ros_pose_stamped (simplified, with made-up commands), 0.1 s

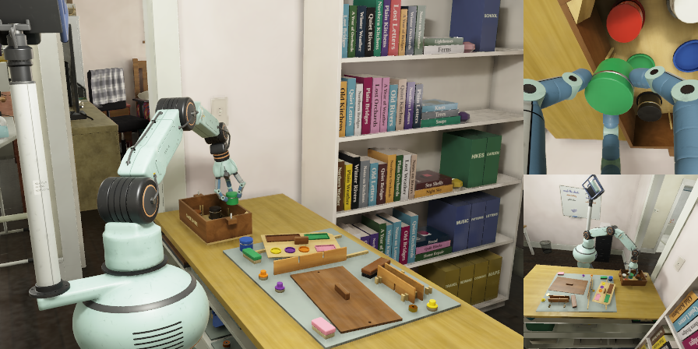R 494 -486 943, 0 -23 -97, 74 66 -15, 42, tips 0 -29 146, 25 14 146, -25 15 146. Base. Camera -1311 254 1586, 87 -42 -28, -43 -90 -1
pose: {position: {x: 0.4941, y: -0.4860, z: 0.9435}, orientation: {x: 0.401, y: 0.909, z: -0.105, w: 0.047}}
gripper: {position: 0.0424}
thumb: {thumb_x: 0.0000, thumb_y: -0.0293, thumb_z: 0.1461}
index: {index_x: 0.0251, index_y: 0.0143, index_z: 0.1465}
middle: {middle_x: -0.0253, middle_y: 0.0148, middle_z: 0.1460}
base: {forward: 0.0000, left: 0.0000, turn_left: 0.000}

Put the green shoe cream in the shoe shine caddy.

pose: {position: {x: 0.5258, y: -0.4706, z: 0.9235}, orientation: {x: 0.402, y: 0.909, z: -0.102, w: 0.049}}
gripper: {position: 0.0276}
thumb: {thumb_x: 0.0000, thumb_y: -0.0174, thumb_z: 0.1421}
index: {index_x: 0.0098, index_y: 0.0053, index_z: 0.1401}
middle: {middle_x: -0.0103, middle_y: 0.0055, middle_z: 0.1398}
base: {forward: -0.0002, left: 0.0000, turn_left: 0.000}
